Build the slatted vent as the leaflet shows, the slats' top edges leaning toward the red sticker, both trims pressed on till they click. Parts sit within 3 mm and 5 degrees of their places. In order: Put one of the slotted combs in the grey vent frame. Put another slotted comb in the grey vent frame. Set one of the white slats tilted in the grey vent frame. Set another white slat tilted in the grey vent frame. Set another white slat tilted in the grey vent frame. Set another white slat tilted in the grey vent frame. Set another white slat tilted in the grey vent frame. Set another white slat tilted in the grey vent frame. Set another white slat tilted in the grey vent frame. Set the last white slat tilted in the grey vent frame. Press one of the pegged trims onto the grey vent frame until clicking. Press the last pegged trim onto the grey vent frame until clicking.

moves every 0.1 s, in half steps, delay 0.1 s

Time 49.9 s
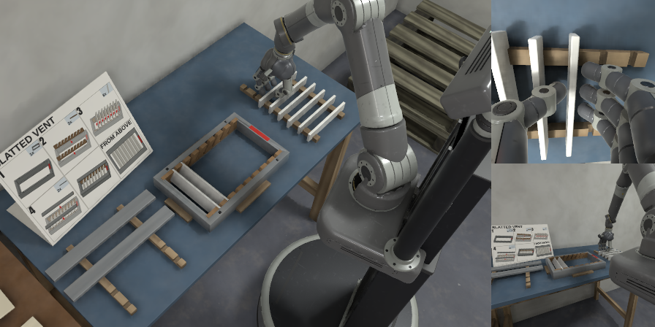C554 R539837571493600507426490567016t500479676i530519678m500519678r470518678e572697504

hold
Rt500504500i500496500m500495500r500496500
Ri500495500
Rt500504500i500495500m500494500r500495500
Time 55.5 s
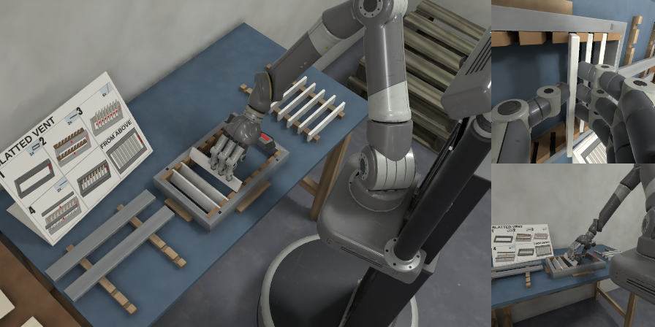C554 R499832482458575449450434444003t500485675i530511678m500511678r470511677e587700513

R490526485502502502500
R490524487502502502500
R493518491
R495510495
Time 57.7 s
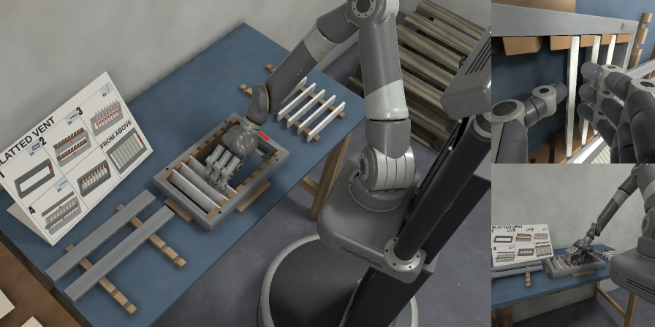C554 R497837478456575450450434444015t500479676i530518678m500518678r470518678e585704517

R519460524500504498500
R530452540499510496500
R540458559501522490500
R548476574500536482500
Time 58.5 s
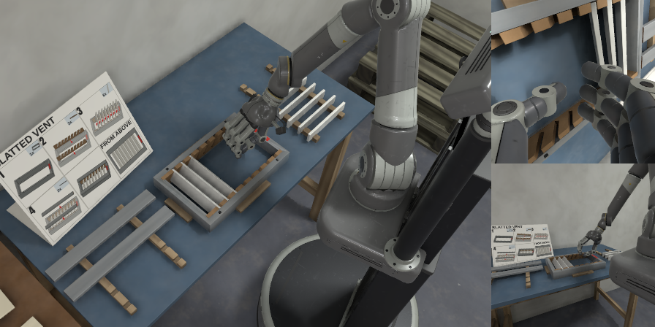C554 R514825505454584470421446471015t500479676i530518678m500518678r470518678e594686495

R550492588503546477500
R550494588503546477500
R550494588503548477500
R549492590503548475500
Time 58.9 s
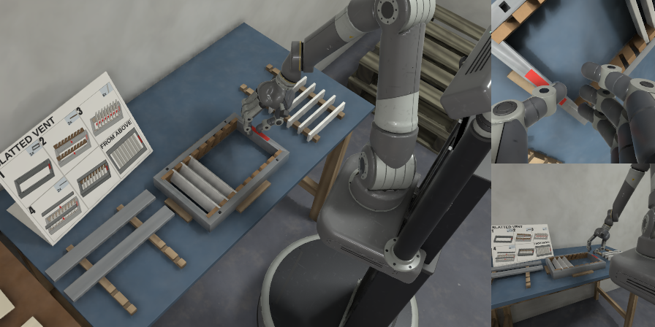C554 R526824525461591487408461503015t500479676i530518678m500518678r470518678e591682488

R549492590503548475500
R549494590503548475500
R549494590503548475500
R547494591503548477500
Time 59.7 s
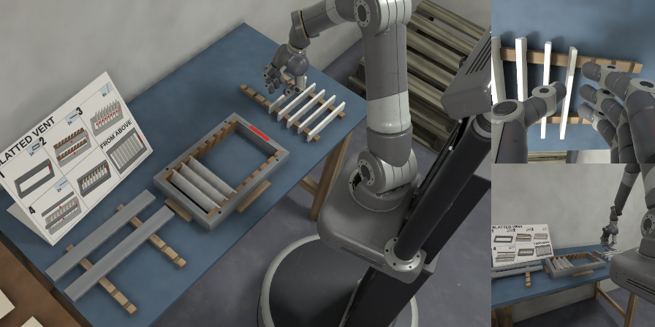C554 R547823563490599505424489564015t500479676i530518678m500518678r470518678e579687493

R503530506
R500520500502500498500
hold
R500504498
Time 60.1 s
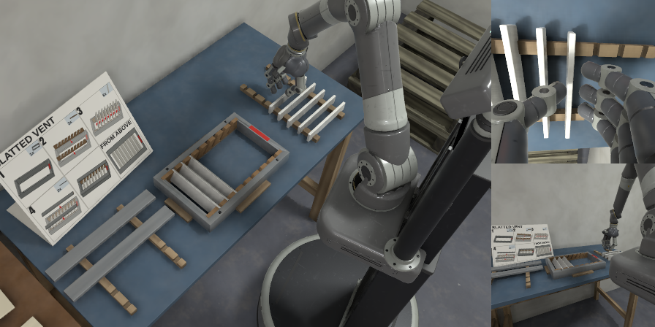C554 R548828565493600506426490567015t500479676i530518678m500518678r470518678e577689495

hold
hold
hold
R498514500
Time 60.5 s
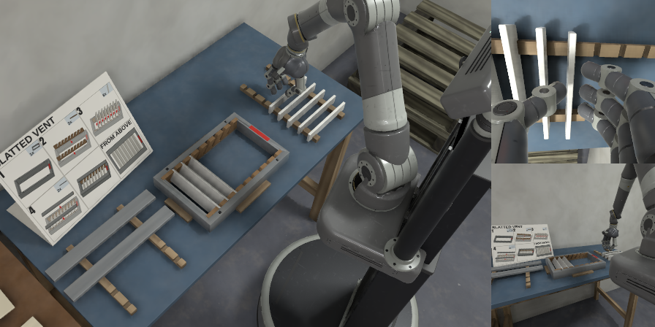C554 R548828565493600507426490566015t500479676i530518678m500518678r470518678e577689495

R498528500
R500532500
R502528500
R502522500
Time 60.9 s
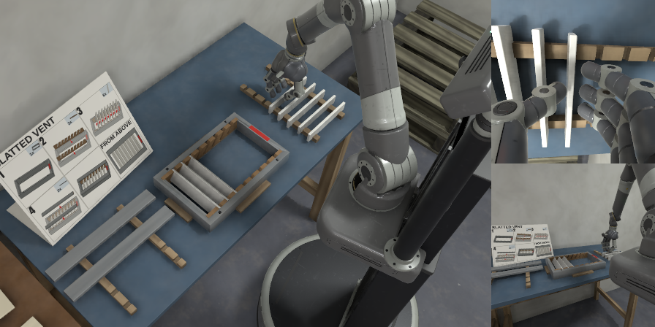C554 R548834565493600506426491566015t500479676i530518678m500518678r470518678e575692499

R500514500
hold
R500502500
R500500500
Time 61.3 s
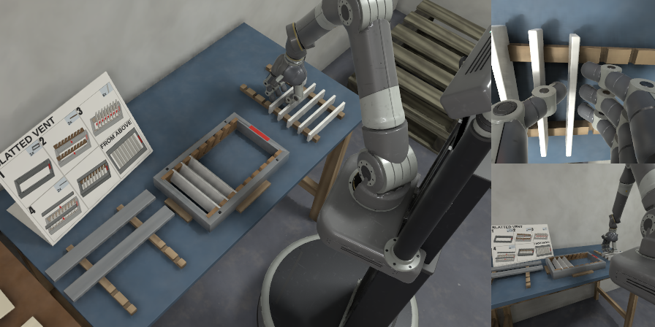C554 R548837565493600507426490566015t500479676i530518678m500518678r470518678e575693500

hold
Rt500504500i500495499m500497500r500496500
Rt500505500i500494499m500496500r500495500
Ri500495500m500496500
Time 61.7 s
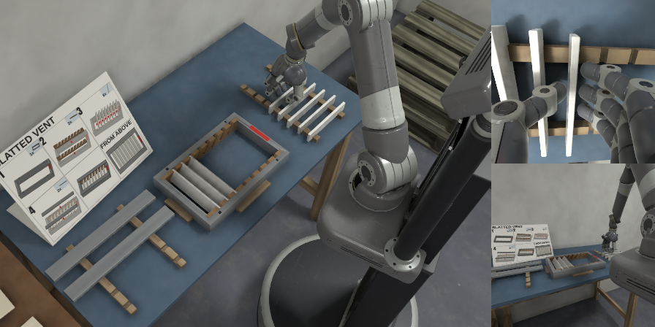C554 R548837565493600507426490566011t500482676i530515678m500516678r470516678e575693500

Rt500505500i500496500m500496500r500495500
Rt500499500i500501500m500496500r500495500
Rt500499500i500501500m500496500r500498500
Rt500506498i500497499m500498499r500497499
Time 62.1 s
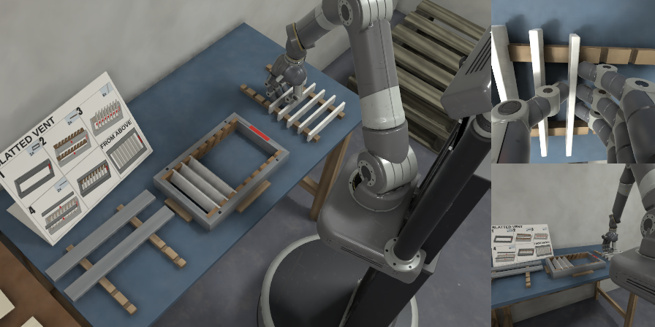C554 R548837565493600507426490566007t500482676i530514678m500512678r470512679e575693500

Rt500518492i500490497m500494497r500493497
Rt500528486i500485494m500489495r500487494
Rt500529484i500484493m500486494r500485493
hold
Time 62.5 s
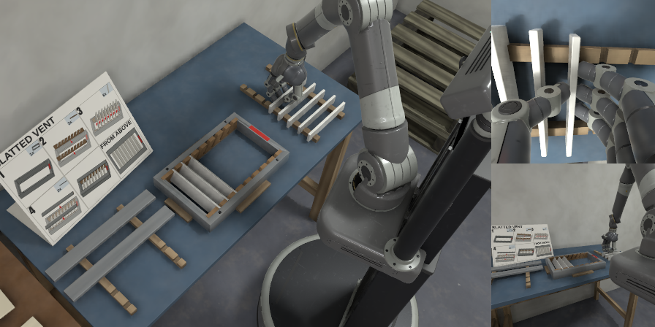C554 R548837565493600507426490566003t500486675i530512678m500512677r470512678e575693500

Rm500486494r500485493
R500498500
R500486500t500527485
R500472500
R500452498
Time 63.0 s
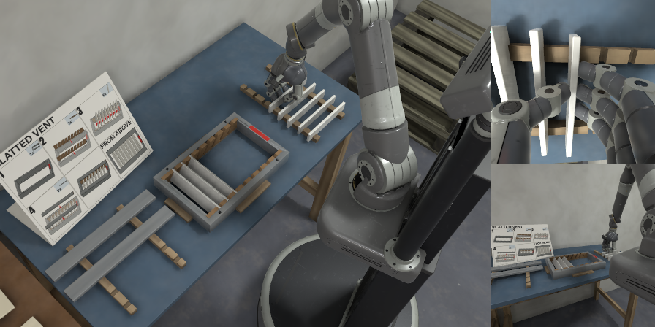C554 R548835565493600507426490566003t500486675i530512678m500512677r470511678e575691499

R497436494500498502500
R486430474499486508500
R477436451498472512500
R469462436496462517500
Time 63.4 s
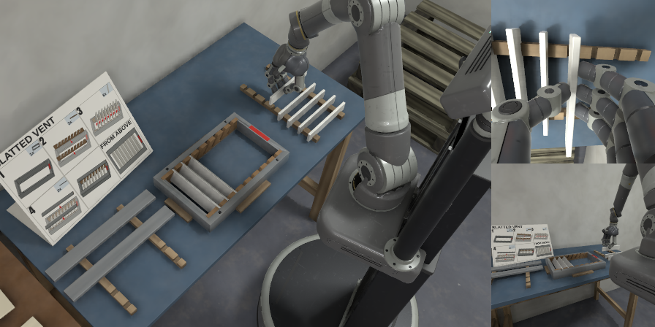C554 R545821561488599506421487560003t500486675i530512678m500512677r470511678e582684488

R462490426496456519500
R462500424497454521500
R462500424497452523500
R461500422495452523500
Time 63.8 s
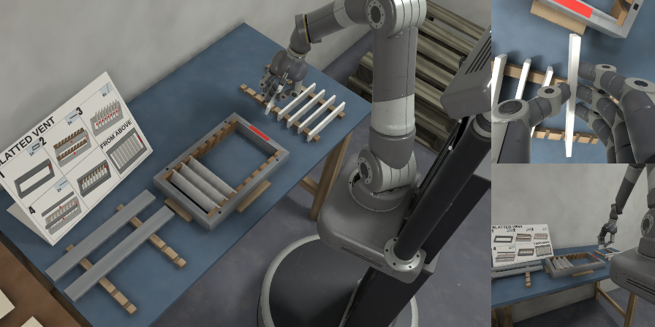C554 R537818544473596498408475532003t500486675i530512678m500512677r470511678e589681484

R462500424495454521500
R460500425495454521500
R459500423495452523500
R459502423497452523500
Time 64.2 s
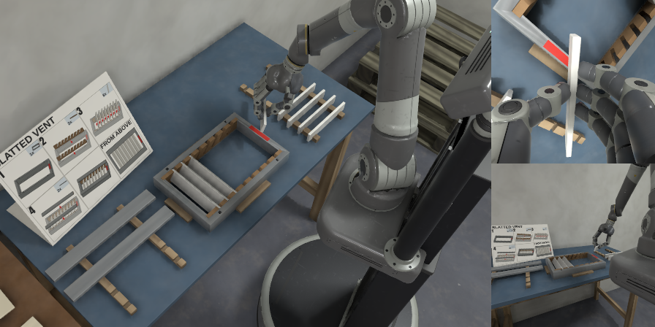C554 R529817529463592485407463503003t500486675i530512678m500512677r470511678e591681484

R459502423497454523500
R459500423495454523500
R460500425495454521500
R460500425495454521500
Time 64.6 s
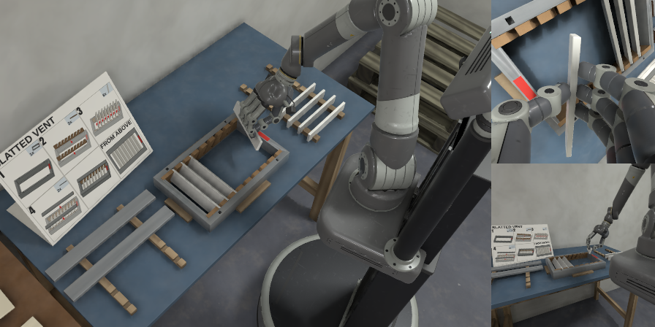C554 R519817509456584466422446468003t500486675i530512678m500512677r470511678e592683489

R460502425495454521500
R463510436497460521500
R471520449498468516500
R484528470497482508500
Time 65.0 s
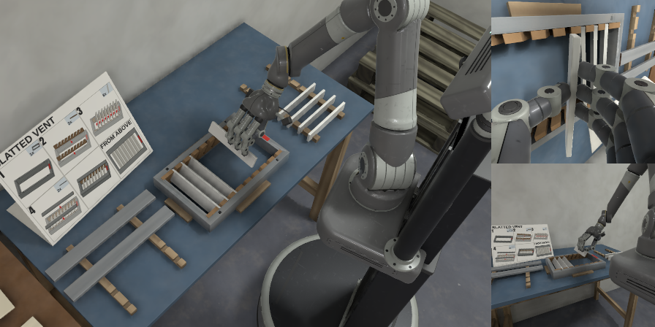C554 R511818495458577452442436449003t500486675i530512678m500512677r470511678e591687496

R494532489499494504500
R500524498
R500512500500500500500
R500504500
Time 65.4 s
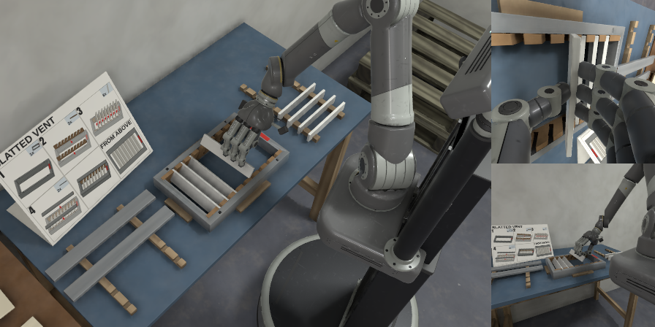C554 R509825491459574447450433445003t500486675i530512678m500512677r470511678e589692504

hold
hold
R497506496500500502500
R495512493
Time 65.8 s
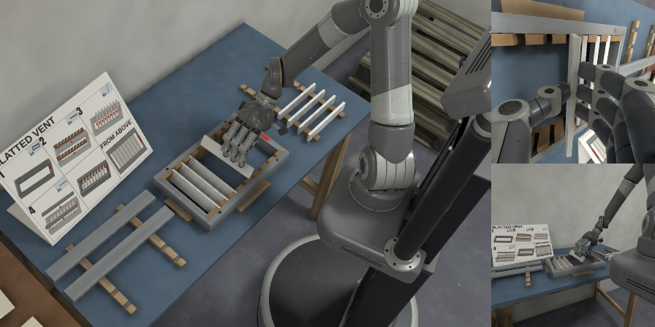C554 R509825491459575448450434445003t500486675i530512678m500512677r470511678e589693505

R493514493t500527486i500484493
R493512495
R494508499498502500500
R494506503498502498500
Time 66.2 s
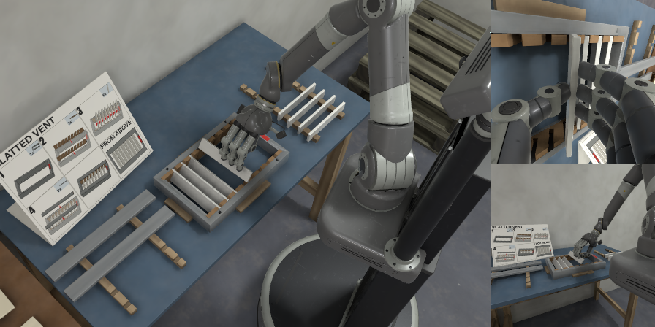C554 R507828489458574447450433445003t500486675i530512678m500512677r470511678e588695508

R494508501
R496508497
R498508498502500502500
R500510498503498504500
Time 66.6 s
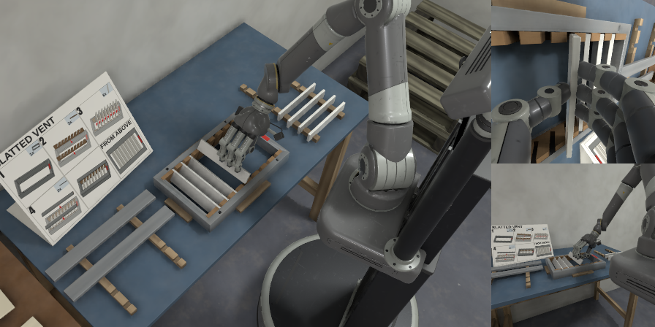C554 R506830489459574447450433446003t500486675i530512678m500512677r470512678e587696509

R495516493503500504500
R492522485504504503500
R490524485
R490524487
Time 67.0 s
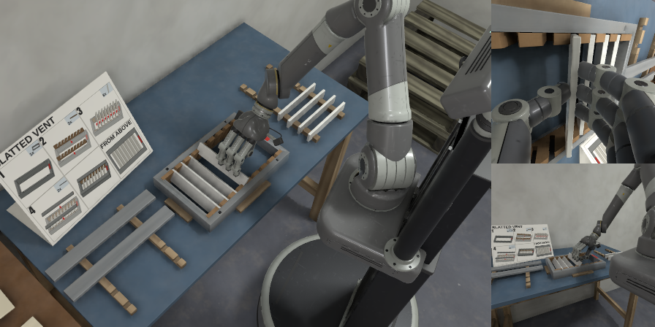C554 R505834487456574450451433444003t500486675i530512678m500512677r470512678e587699513

R491518491
R495512493
hold
hold
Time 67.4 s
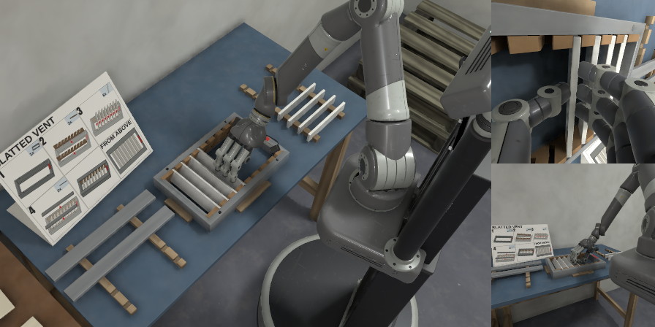C554 R503837485456574450451433444003t500486675i530512678m500512677r470512678e585702515

hold
Rt500520491i500487495m500489495r500488495
Rt500507497i500496498m500496498r500496498
Rt500499500i500501500m500501500r500501500
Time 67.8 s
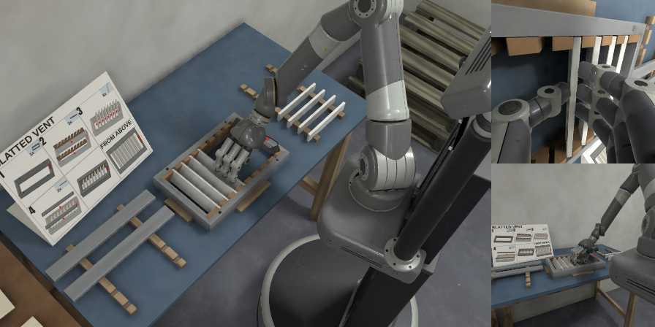C554 R503837485456574450451433444003t500486675i530512678m500512677r470512678e585702515

Rt500498500i500502500m500502500r500502500
Rt500497500i500503500m500503500r500503500
Rt500497500i500503500m500503500r500503500
hold
Ri500502500m500502500r500503500
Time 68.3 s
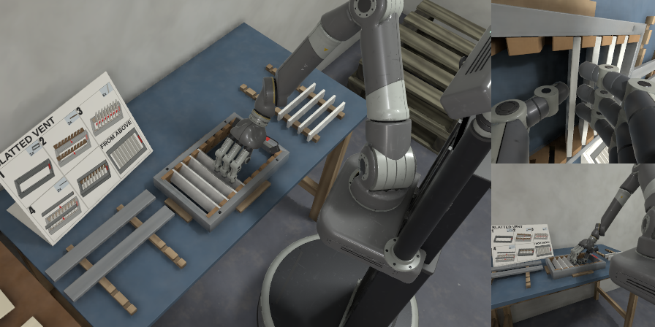C554 R503837485456574450451433444013t500481676i530517678m500517678r470517678e585702515

Rt500499500i500502500m500502500
Rt500499500r500502500
Rt500499500
Rt500499500
R500498502
R507484507
R514466516500502500500e514470470
R526454529500508498500e522456453
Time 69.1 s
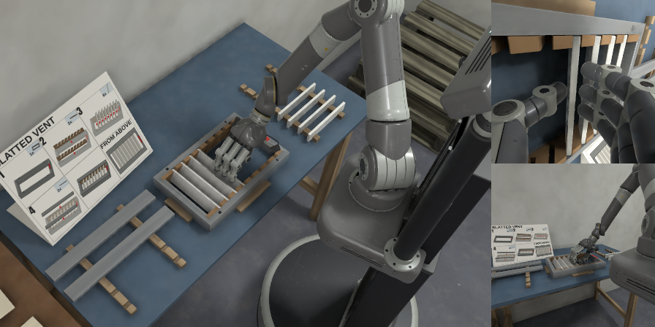C554 R504835486456574450451433444015t500480676i530518678m500518678r470518678e587698511

R534452544501516494500e527450444
R544466559500530486500
R552484568499542480500
R552492572501548478500
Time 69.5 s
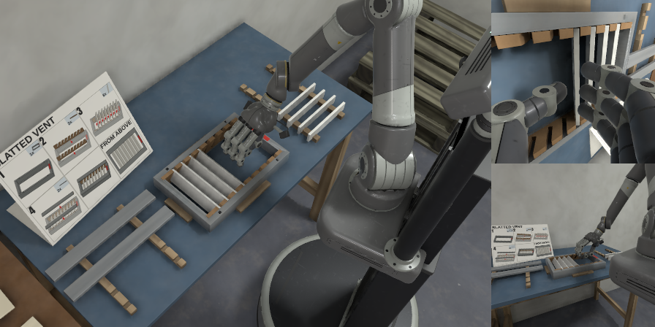C554 R513826498453578459436438454015t500480676i530518678m500518678r470518678e592688499

R552492574501548478500
R552492572501548478500
R552492572501548476500
R550492570503546475500
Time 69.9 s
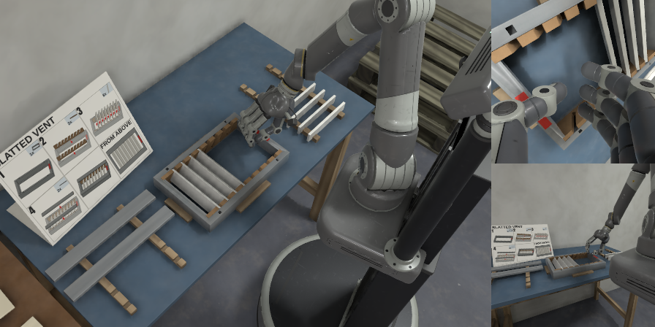C554 R525825514455586476415451483015t500480676i530518678m500518678r470518678e593682489

R550494572503546477500
R550494574503548477500
R550492574503548475500
R548492572503548475500
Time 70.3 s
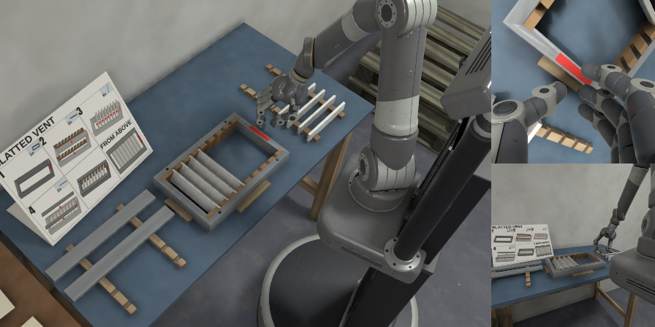C554 R537823531465593492407466516015t500480676i530518678m500518678r470518678e590680483

R548492572503548475500
R550494574501548476500
R548496574503546477500
R541504565503542479500
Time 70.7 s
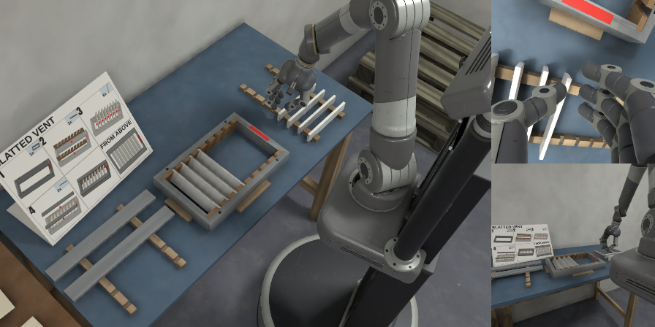C554 R548822548481598503415482550015t500480676i530518678m500518678r470518678e585681484

R534512554502534482500
R520526532502520488500
R506534511
R500526500
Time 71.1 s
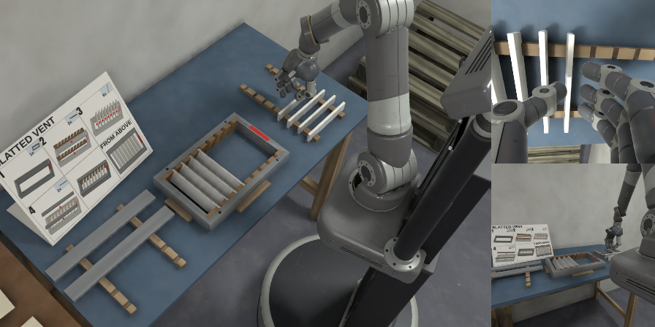C554 R555826557493599507426490567015t500480676i530518678m500518678r470518678e580685489

R500514500500500500500
hold
hold
hold
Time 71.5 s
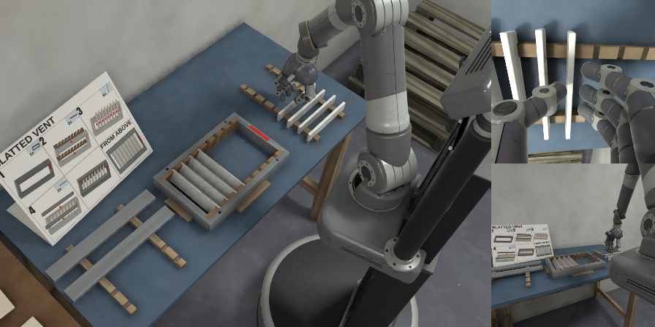C554 R555828558493599507426490567015t500480676i530518678m500518678r470518678e580685490

R500514498
R500530498
R498534500
R500528500
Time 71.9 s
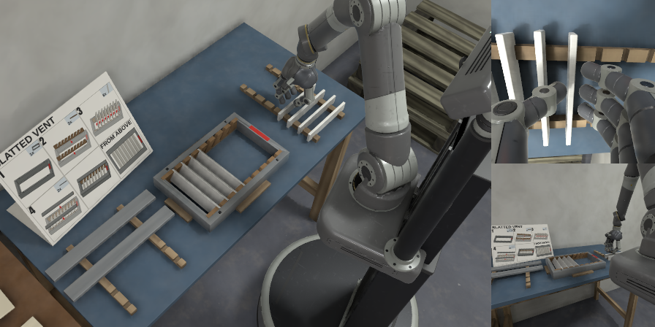C554 R555833557493600507426490567015t500480676i530518678m500518678r470518678e578687494

R502520500
R500514500
R500508500
hold
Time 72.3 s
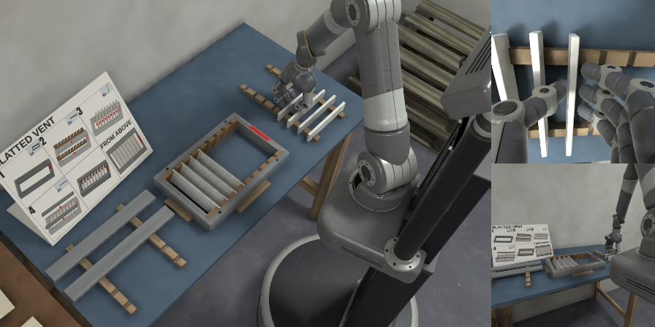C554 R555837557493600507426490567015t500480676i530518678m500518678r470518678e578689496

hold
hold
Rt500504500i500496500m500497500r500496500
Ri500495500m500496500r500495500
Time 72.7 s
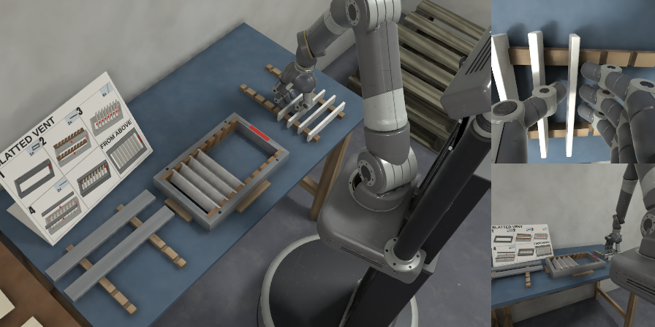C554 R555837557493599507426490567014t500480676i530518678m500518678r470518678e578689496

Rt500504500i500495500m500496500r500495500
Rt500504500i500495500m500496500r500495500
Rt500502500i500495500m500496500r500495500
Rt500499500i500499500m500496500r500499500
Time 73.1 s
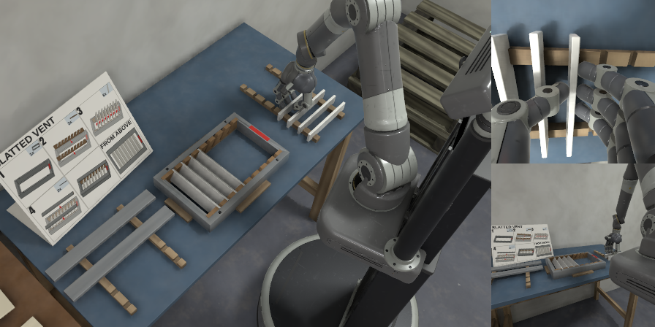C554 R555837557493599507426490567007t500483676i530513679m500513678r470513679e578689496

Rt500501499i500499499m500501500r500499499
R500500500t500513495i500494497m500496498r500494497
Rt500524489i500488495m500490496r500488495
Rt500530484i500484493m500485493r500484493
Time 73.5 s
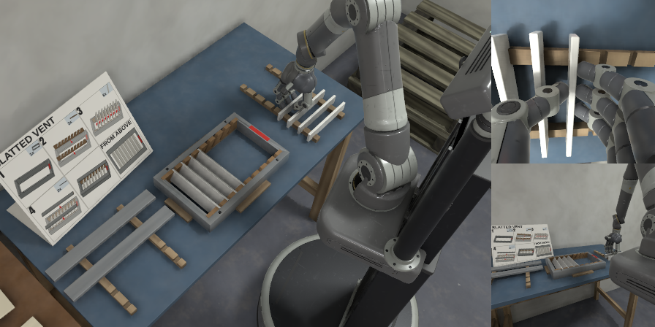C554 R555837557493599507426490567004t500485675i530512678m500512678r470512678e578689496

Rt500528485
Ri500484493r500484493
R500498500
R500486500
R500472500
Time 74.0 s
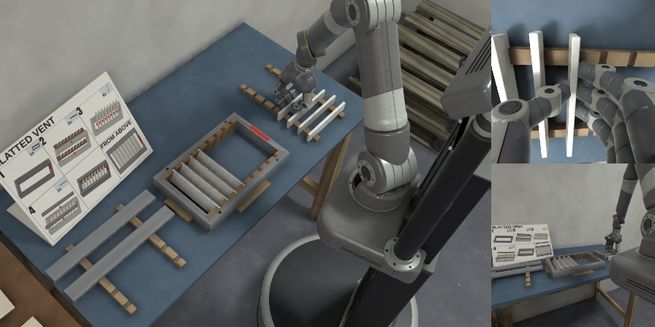C554 R555836557493600507426490567003t500486675i530512678m500512677r470512678e578688495

R500452500
R497436494500498500500
R487430478499484506500
R475436461498470512500
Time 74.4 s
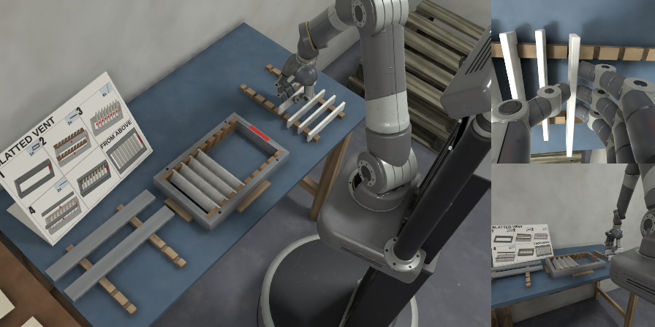C554 R554825556491599507425489565003t500486675i530512678m500512677r470512678e582683486

R467462450496462517500
R462490441497456521500
R459500439497454523500
R461500439495454523500
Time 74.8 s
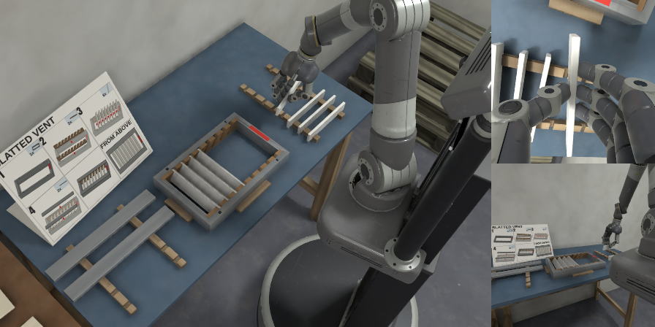C554 R546818544477597501411479539003t500486675i530512678m500512677r470512678e589679480

R459500437495454523500
R457502439497454523500
R459502439497452523500
R459500437495452523500
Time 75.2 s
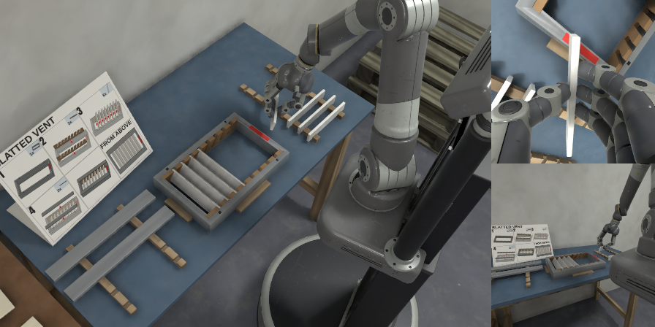C554 R537817530463592488407464507003t500486675i530512678m500512677r470512678e592679481

R459502439495454521500
R457502439497454521500
R457500439495454523500
R457500439495454523500
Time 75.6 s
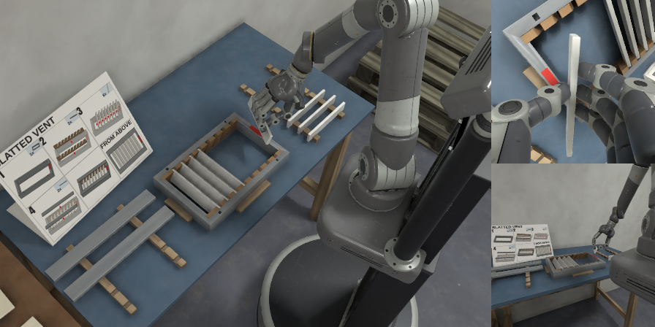C554 R527817516457585471417450475003t500486675i530512678m500512677r470512678e592682486

R457500439497454523500
R460502441497454521500
R465510448496460519500
R470520460496468517500
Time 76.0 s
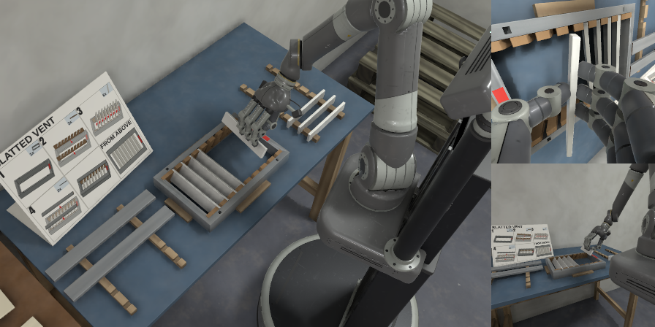C554 R518818502457577453440437451003t500486675i530512678m500512677r470512678e590686495

R483528476497482508500
R493532491498494502500
R497522496
R500512500
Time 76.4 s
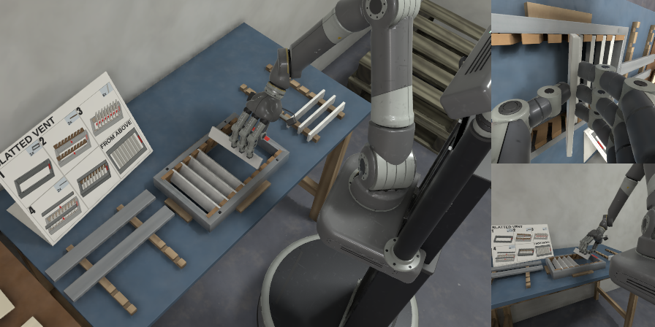C554 R515824498459574447450433445003t500486675i530512678m500512677r470512678e588691503

hold
hold
hold
R497506496502500502500
